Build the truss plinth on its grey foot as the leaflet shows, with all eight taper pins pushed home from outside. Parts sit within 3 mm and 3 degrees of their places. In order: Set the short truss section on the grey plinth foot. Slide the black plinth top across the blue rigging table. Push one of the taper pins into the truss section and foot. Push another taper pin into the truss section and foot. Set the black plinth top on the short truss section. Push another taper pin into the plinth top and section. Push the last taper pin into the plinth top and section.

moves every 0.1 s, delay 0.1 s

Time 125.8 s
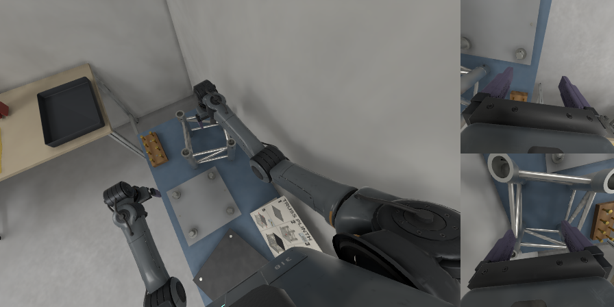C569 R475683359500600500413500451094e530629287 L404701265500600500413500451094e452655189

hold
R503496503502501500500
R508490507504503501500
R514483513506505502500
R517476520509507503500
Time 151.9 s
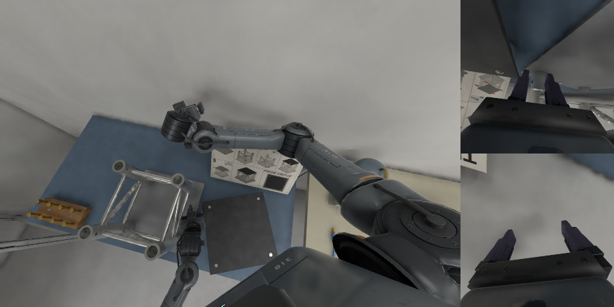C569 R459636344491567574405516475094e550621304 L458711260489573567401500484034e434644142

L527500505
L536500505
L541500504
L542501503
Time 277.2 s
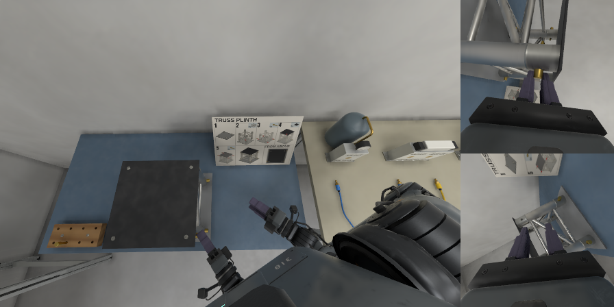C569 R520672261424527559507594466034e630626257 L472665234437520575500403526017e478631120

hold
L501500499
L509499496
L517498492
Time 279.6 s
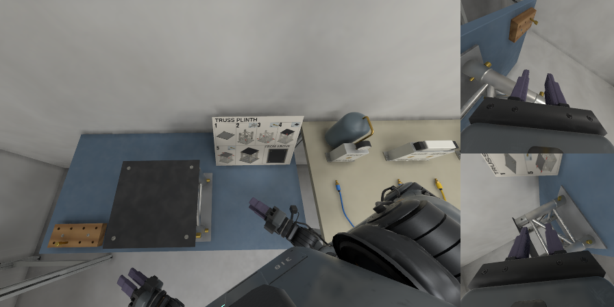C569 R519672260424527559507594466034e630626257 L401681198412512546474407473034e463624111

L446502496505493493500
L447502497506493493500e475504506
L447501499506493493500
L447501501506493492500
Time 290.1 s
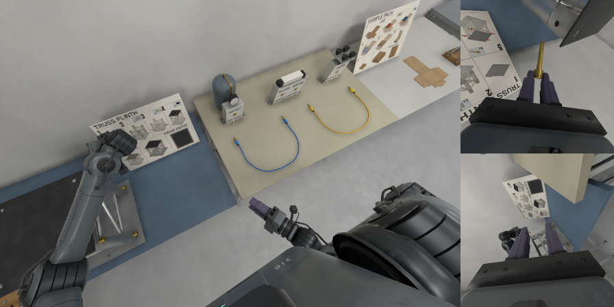C569 R519672261424527559506594466034e630626256 L372649305418556510445427459017e399619212

L515508496488511506500
L512509494488511506500
L510510494488512507500
L509510493489512507500
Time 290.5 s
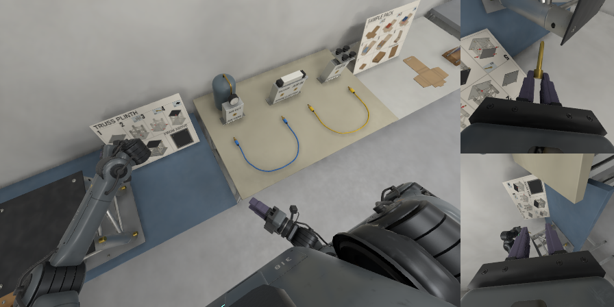C569 R519672261424527559507594466034e630626257 L378653303415550515448416484017e398618210

L507510492488511506500
L506510492488511506500
L504511491488512506500
L502510491488512506500
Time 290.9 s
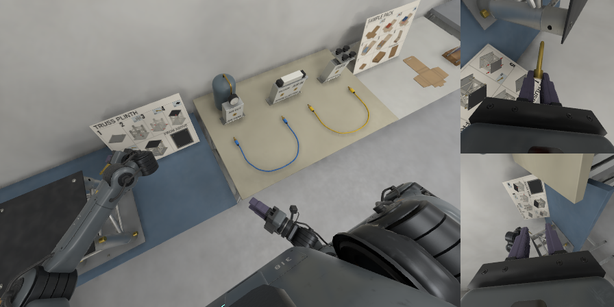C569 R520672261424527559507594466034e630626257 L381658300413545522456411508017e395616208

L501510491488511506500
L501509493488511506500
L499508493489510506500
L497507494491509505500
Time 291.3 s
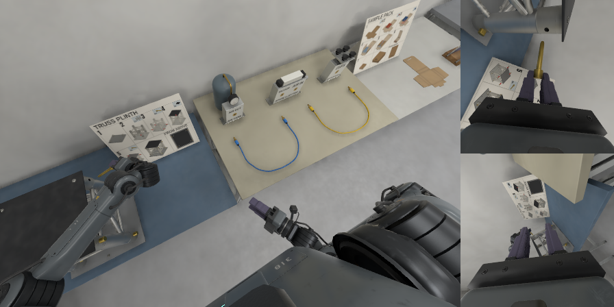C569 R520672261424527559507594466034e630626257 L382662296414541529468411532017e391612206

L496506494492507504500
L495505495495505503500
L495503497497503501500
L495501499498501501500
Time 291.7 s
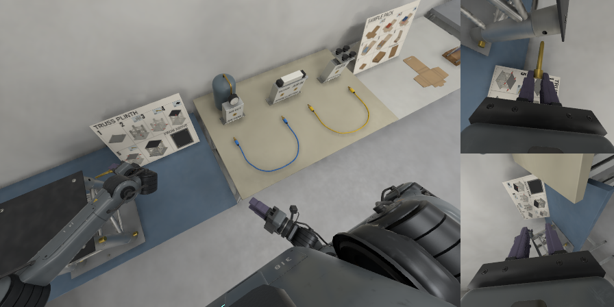C569 R519672261424527559507594466034e630626257 L380665293415539534477413543017e388606206

L497501499
L499501500
hold
hold
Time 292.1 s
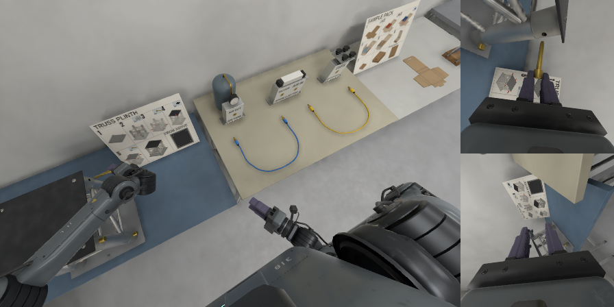C569 R519672261424527559507594466034e630626257 L379665293415539534478413545017e388605206

hold
L496499497500501500500
L491500494500502501500
L489499494
L491499496
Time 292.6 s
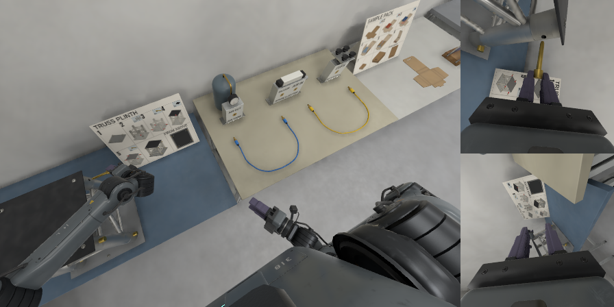C569 R520672260424527559507594466034e630626257 L377665292415539535479413545017e386603205

L493500497
L494501497
L495500498
L497499499
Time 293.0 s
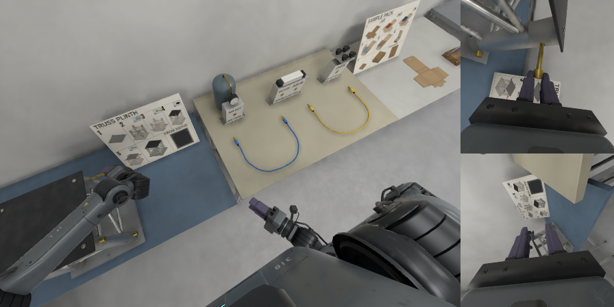C569 R519672260424527559507594466034e630626257 L373665290415539535479413545017e385600204

L499500499
hold
hold
hold
L493500496
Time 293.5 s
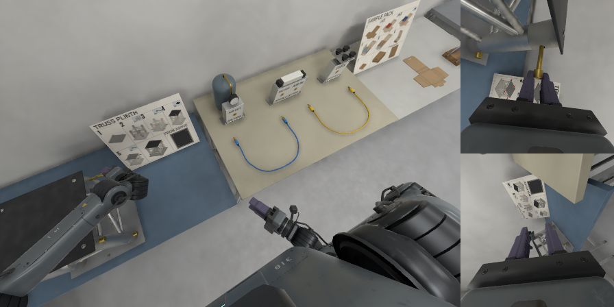C569 R519672261424527559507594466034e630626257 L372665290415539535479413545017e385600203

L485500492
L480499491
L479499490
L483500492
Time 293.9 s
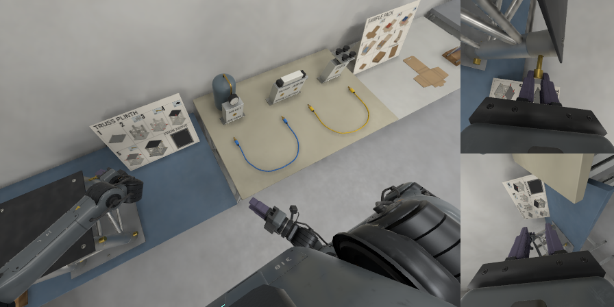C569 R519672260424527559506594466034e630626257 L367665287415539535479413545017e383595202

L488500494
L492500496
L495500498
L496500498
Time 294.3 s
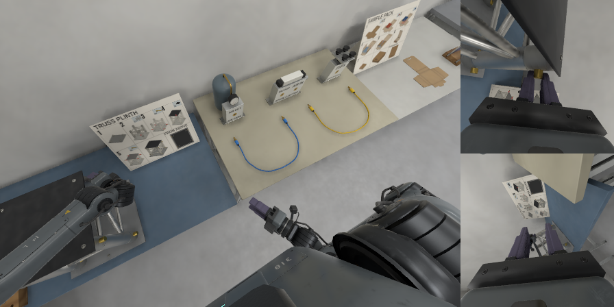C569 R520672261424527559507594466034e630626257 L361665284415539536479413545017e381590200

hold
hold
L498500499499499500517
L499500499
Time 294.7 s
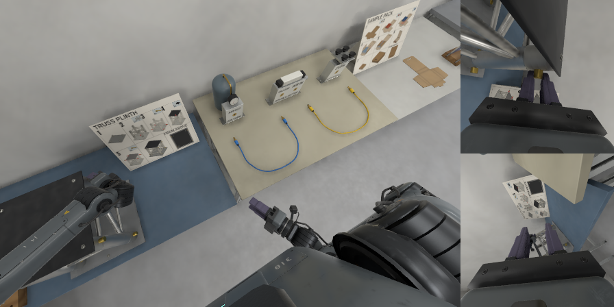C569 R520672261424527559507594466034e630626256 L361665284415539536479413545017e381590200

hold
L499500500
hold
L502500501
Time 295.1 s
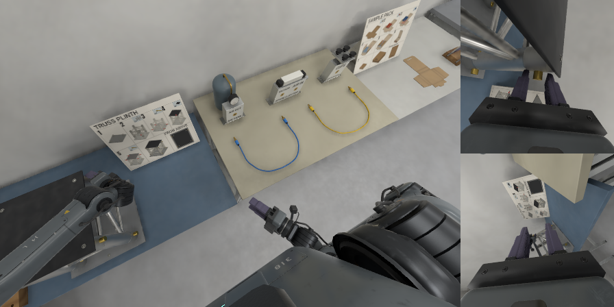C569 R519672260424527559506594466034e630626257 L361665284415539535479413545034e381591200

L508498500
L517496500
L526492501
L531487502
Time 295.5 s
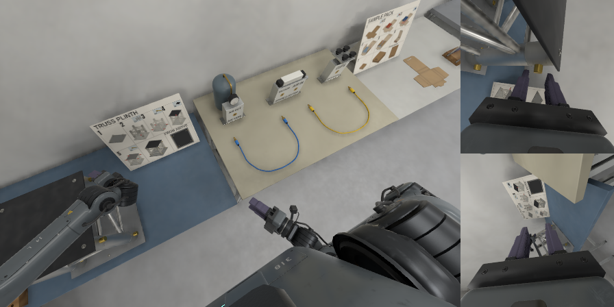C569 R519672261424527559506594466034e630626257 L366664285415539535479414546034e382594199

L529485502
L524485501
L518488501
L512492501
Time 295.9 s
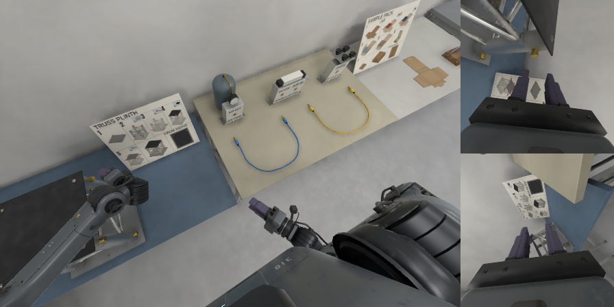C569 R519672261424527559507594466034e630626256 L379657285415540535478414546034e384605195

L506496501
L502499500
hold
hold
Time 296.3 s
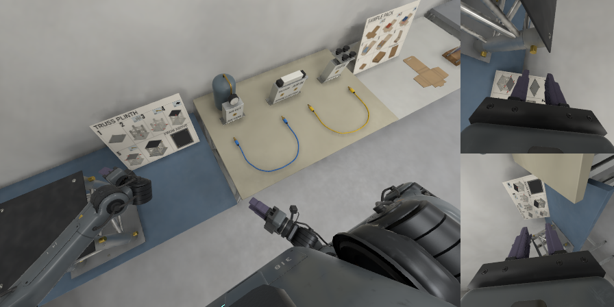C569 R519672261424527559507594466034e630626257 L381656285415539535479414546034e385607195

hold
hold
hold
hold
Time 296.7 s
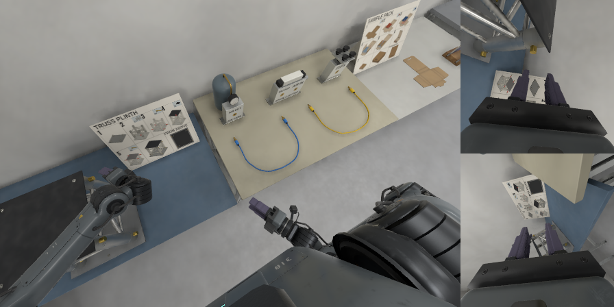C569 R519672261424527559507594466034e630626256 L381656285415539535479414545034e385607195

hold
hold
hold
hold
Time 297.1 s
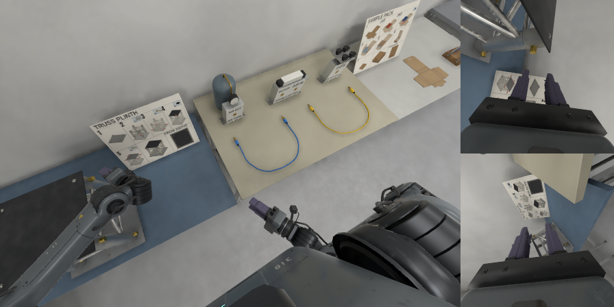C569 R519672261424527559507594466034e630626256 L381656285415539535479414545034e385607195

done
